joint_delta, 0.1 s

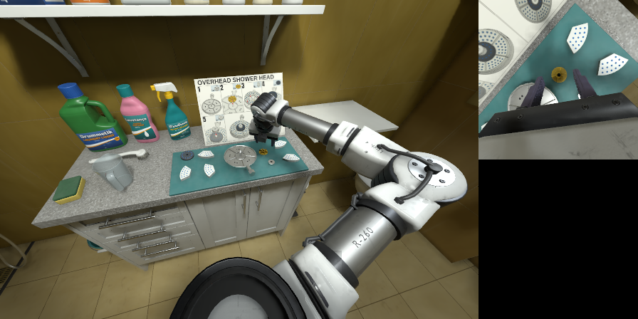R joints 65 104 -86 108 -99 78 67, 796 -119 80, 41 -16 -90, -37 -93 0, 56. Torso joints 576. Camera 252 -1 501, 72 -1 -70, -1 -100 0

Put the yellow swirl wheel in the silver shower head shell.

R499496494503493496504500
